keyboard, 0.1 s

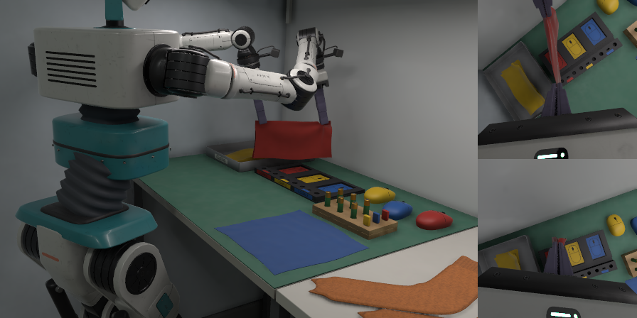R 276 295 1517, 26 96 9, 7 7 -100, 2. L 81 296 1503, 26 96 8, 7 7 -100, 2. Base. Camera 474, 1 27 96, 100 -2 0

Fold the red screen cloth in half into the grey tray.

R> a7 r1 w11 i2 q2 x2 L> a6 r1 w6 i2 q2 z3
